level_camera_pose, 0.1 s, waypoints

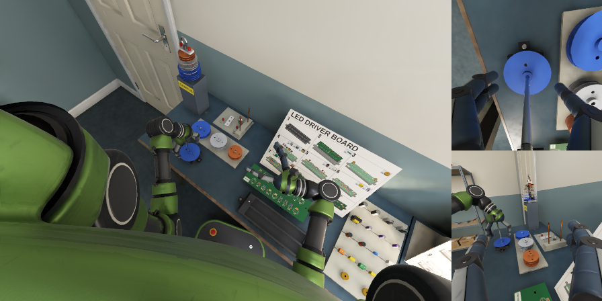R 140 627 296, -62 0 78, 78 0 62, 126, tips 0 -75 146, 12 74 147, -12 74 147. L -179 775 418, -1 100 -1, 77 1 64, 92, tips 0 55 145, 12 -54 146, -12 -54 147. Camera 848, 0 89 46, 100 0 0
R535657324438500578578500562126t500500500i500500500m500500500 L455694355499600499577501564092t500500500i500500500m500500500

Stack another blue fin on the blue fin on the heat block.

L453689359500600500577500563093i500499500
